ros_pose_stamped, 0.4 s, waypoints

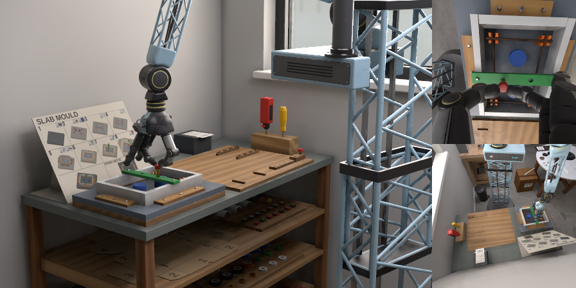R 503 405 988, -1 0 -100, 98 20 -1, 12, tips 0 -20 158, 30 108 171, 0 15 160, -30 113 167. Base. Camera -1216 1608 1543, 75 -63 -23, -64 -76 -1
pose: {position: {x: 0.5028, y: 0.4047, z: 0.9878}, orientation: {x: -0.632, y: -0.775, z: 0.001, w: 0.003}}
gripper: {position: 0.0119}
thumb: {thumb_x: 0.0000, thumb_y: -0.0200, thumb_z: 0.1579}
index: {index_x: 0.0303, index_y: 0.1075, index_z: 0.1705}
middle: {middle_x: 0.0000, middle_y: 0.0152, middle_z: 0.1599}
ring: {ring_x: -0.0303, ring_y: 0.1130, ring_z: 0.1668}
base: {forward: 0.0000, left: 0.0000, turn_left: 0.000}

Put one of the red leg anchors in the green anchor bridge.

pose: {position: {x: 0.5024, y: 0.4048, z: 0.9611}, orientation: {x: -0.634, y: -0.774, z: 0.000, w: 0.006}}
gripper: {position: 0.0000}
thumb: {thumb_x: 0.0000, thumb_y: -0.0184, thumb_z: 0.1566}
index: {index_x: 0.0303, index_y: 0.1132, index_z: 0.1659}
middle: {middle_x: 0.0000, middle_y: 0.0117, middle_z: 0.1584}
ring: {ring_x: -0.0303, ring_y: 0.1143, ring_z: 0.1661}
base: {forward: 0.0003, left: 0.0000, turn_left: -0.001}
